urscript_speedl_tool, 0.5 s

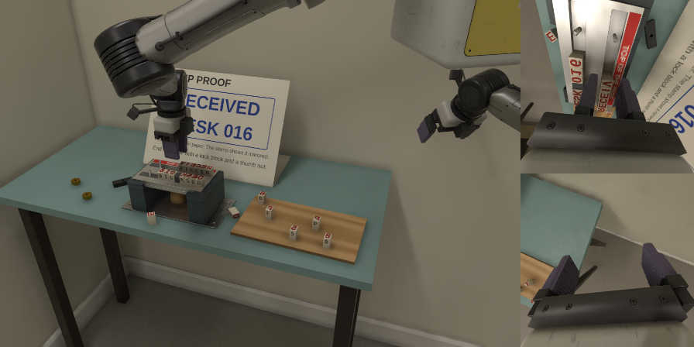R 440 461 959, -11 82 56, 98 0 19, 94. L -215 520 980, -2 100 1, 35 0 94, 29. Base. Camera 1422, 0 52 86, 100 0 0

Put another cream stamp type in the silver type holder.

speedl(in_tool([0.000, 0.000, 0.000, 0.00, 0.00, 0.00]), a=5) # right
rq_move(0) # right
speedl(in_tool([0.008, -0.134, 0.005, -0.21, 0.77, 0.91]), a=5) # left
rq_move(176) # left
set_base([0.000, 0.000, 0.000])
